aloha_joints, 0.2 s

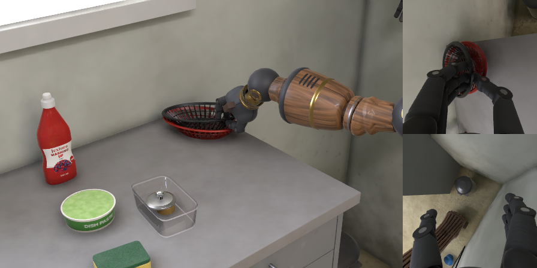R joints 45 11 72 32 -108 66, 693 -251 205, 15 36 -92, 50 -83 -24, 126, tips 0 -75 145, 23 74 147, 0 74 147, -23 74 147. L joints 20 32 69 52 -49 -31, 707 472 70, 72 -15 -67, -66 13 -74, 2, tips 0 12 145, 23 -12 147, 0 -8 146, -23 -10 147. Torso joints 917. Camera -279 1297 702, 71 -53 -47, -61 -79 -3
[0.354, 0.556, 1.196, 0.912, -0.850, -0.534, 0.02, 0.000, 0.012, 0.145, 0.023, -0.012, 0.147, 0.000, -0.008, 0.146, -0.023, -0.010, 0.147, 0.781, 0.199, 1.258, 0.554, -1.880, 1.149, 1.00, 0.000, -0.075, 0.145, 0.023, 0.074, 0.147, 0.000, 0.074, 0.147, -0.023, 0.074, 0.147, 0.917]

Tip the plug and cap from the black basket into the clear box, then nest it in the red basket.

[0.342, 0.564, 1.215, 0.914, -0.853, -0.522, 0.11, 0.000, 0.021, 0.145, 0.023, -0.020, 0.147, 0.000, -0.017, 0.146, -0.023, -0.018, 0.147, 0.780, 0.200, 1.260, 0.555, -1.880, 1.150, 1.00, 0.000, -0.075, 0.145, 0.023, 0.074, 0.147, 0.000, 0.074, 0.147, -0.023, 0.074, 0.147, 0.917]
